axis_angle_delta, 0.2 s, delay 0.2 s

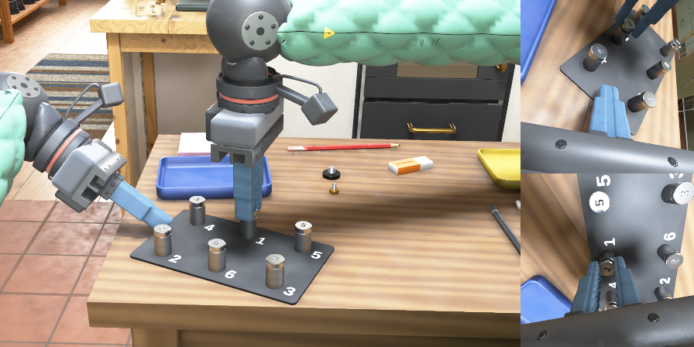R 728 -199 864, 0 0 -100, -48 88 0, 17. L 803 -128 838, -66 -48 -58, -71 64 28, 0. Camera 234 258 1227, 65 -62 -43, -69 -73 1

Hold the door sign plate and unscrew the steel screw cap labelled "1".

right position: 0.0 0.0 0.0; rotation: 0.00 -0.01 1.00 52.6; gripper: 0.1
left position: 0.0 0.0 -0.4; rotation: 0.95 -0.30 -0.02 0.4
